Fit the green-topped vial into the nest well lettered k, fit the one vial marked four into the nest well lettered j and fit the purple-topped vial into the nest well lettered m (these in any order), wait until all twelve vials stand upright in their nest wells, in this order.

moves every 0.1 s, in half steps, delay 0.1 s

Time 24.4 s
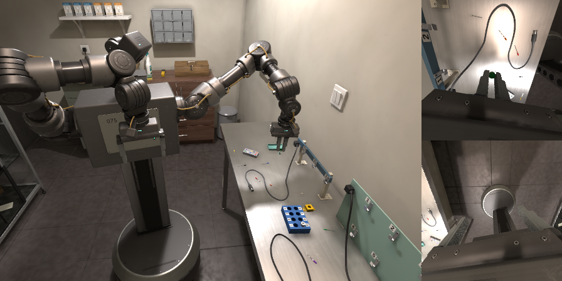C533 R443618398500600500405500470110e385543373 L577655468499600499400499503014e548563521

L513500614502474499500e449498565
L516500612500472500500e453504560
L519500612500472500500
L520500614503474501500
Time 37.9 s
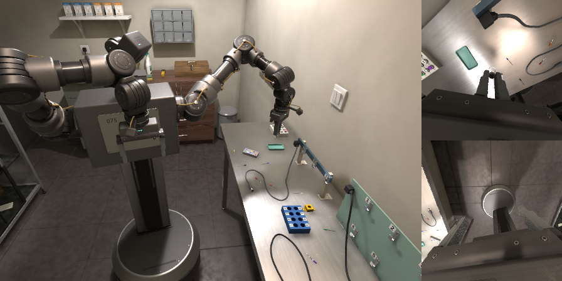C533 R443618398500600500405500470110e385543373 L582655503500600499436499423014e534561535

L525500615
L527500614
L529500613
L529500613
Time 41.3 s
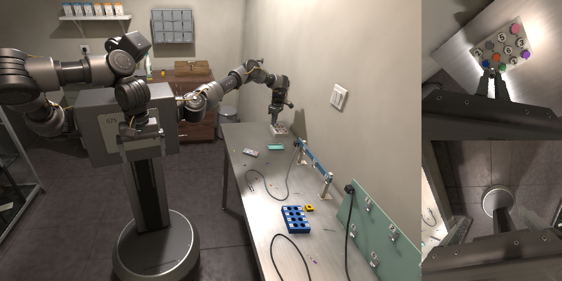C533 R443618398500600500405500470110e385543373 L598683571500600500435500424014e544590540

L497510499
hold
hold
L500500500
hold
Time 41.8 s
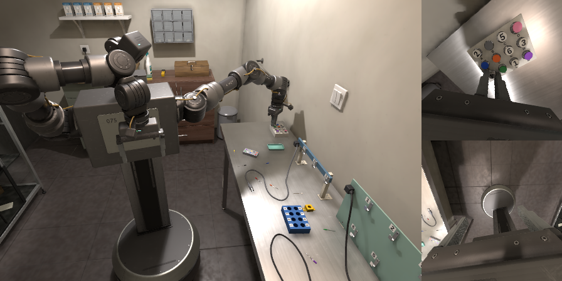C533 R443618398500600500405500470110e385543373 L598684571500600500435500424014e544591540

hold
L500500500500500500514
L500500500500500500508
hold
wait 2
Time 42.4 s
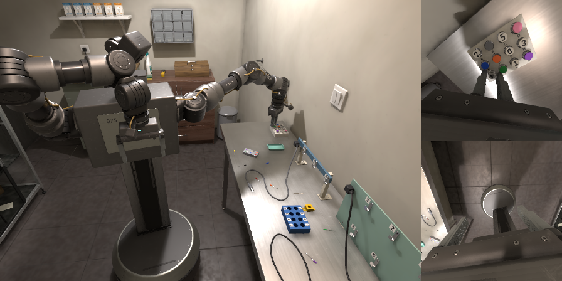C533 R443618398500600500405500470110e385543373 L598684571500600500435500424022e544591540

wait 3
L500482500
L500464500
L497440499
L494426494500500500540
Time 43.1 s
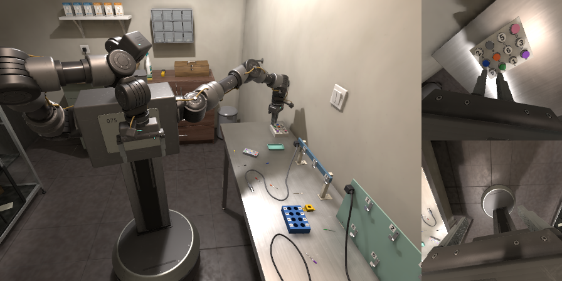C533 R443618399500600500405500470110e385543373 L598677571500600500435500424022e544586540

L490412488500500500540
L485408477500500500540
L480416470500500500540
L479430468500500500540
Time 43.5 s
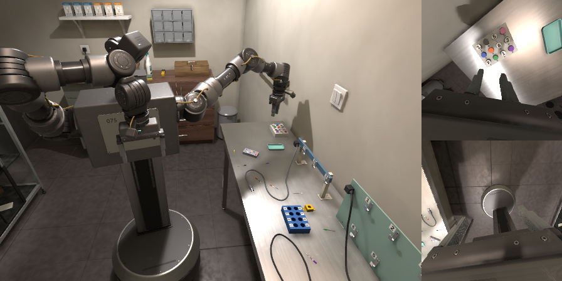C533 R443618398500600500405500470110e385543373 L595660567500600501435501424050e538572539

L481450474498500501540
L485466481498500501540
L493484490498500501531
L498494497
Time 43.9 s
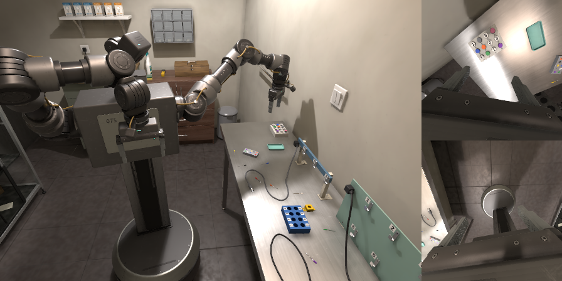C533 R443618398500600500405500470110e385543373 L592652563500600501435500424108e534565538

hold
hold
hold
hold
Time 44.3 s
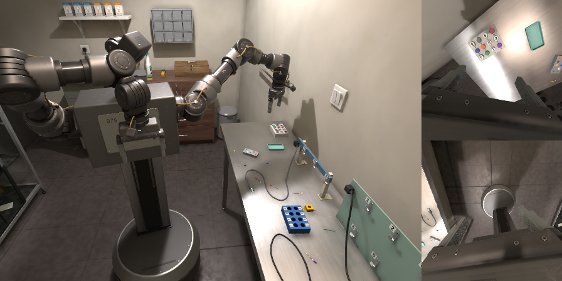C533 R443618398500600500405500470110e385543373 L592652563500600500435500424110e534565538

hold
hold
hold
hold
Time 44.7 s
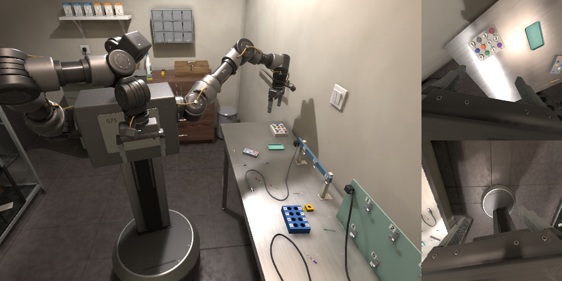C533 R443618398500600500405500470110e385543373 L592652563500600500435500424110e534565538

hold
hold
hold
hold
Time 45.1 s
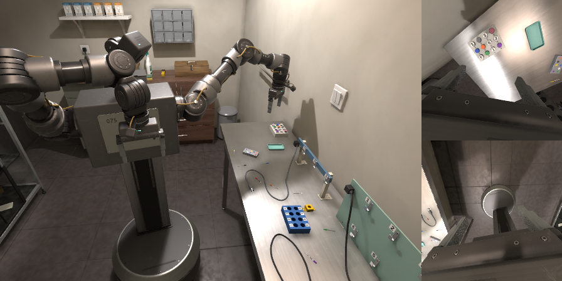C533 R443618398500600500405500470110e385543373 L592652563500600500435500424110e534565538

hold
hold
hold
hold
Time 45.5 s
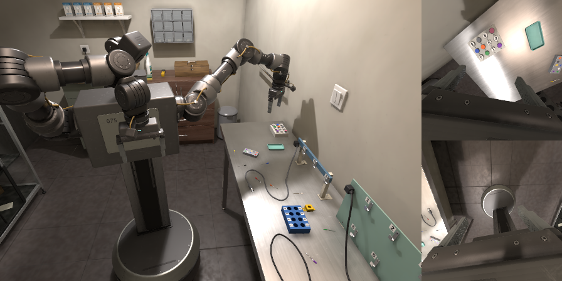C533 R443618398500600500405500470110e385543373 L592652563500600500435500424110e534565538

hold
hold
hold
hold
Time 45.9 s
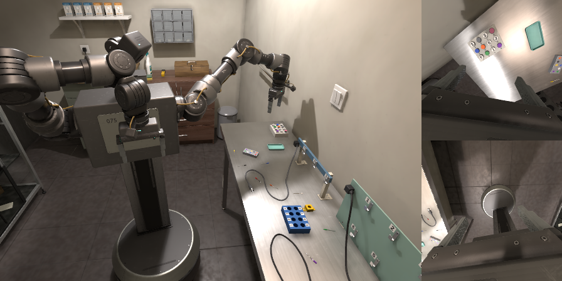C533 R443618398500600500405500470110e385543373 L592652563500600500435500424110e534565538

hold
hold
hold
hold
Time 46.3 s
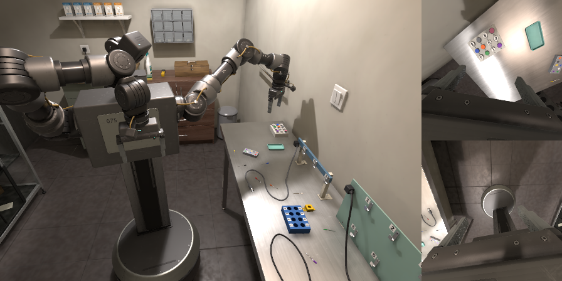C533 R443618398500600500405500470110e385543373 L592652563500600500435500424110e534565538

hold
hold
hold
hold
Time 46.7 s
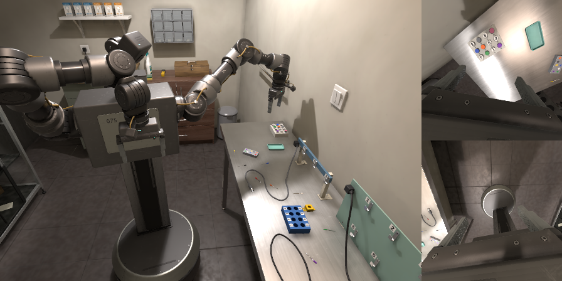C533 R443618398500600500405500470110e385543373 L592652563500600500435500424110e534565538

done
